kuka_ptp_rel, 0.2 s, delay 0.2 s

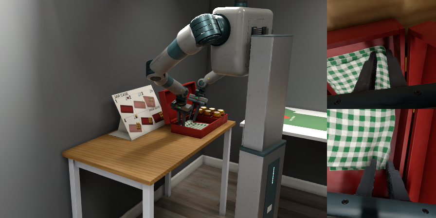R joints 57 50 -97 77 -87 41 -81, 583 -344 48, 8 31 -95, 97 19 14, 21. L joints 62 -6 -113 67 -124 47 11, 552 -193 46, 19 -26 -95, 97 19 14, 21. Torso joints 936. Base. Camera -736 1334 700, 66 -70 -26, -72 -69 1

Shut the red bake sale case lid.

R: PTP_REL {A1 4.06, A2 2.78, A3 -0.01, A4 5.79, A5 -2.55, A6 4.70, A7 14.19}
R: GRIP(36.4)
L: PTP_REL {A1 2.90, A2 2.88, A3 0.09, A4 8.23, A5 1.35, A6 4.40, A7 3.10}
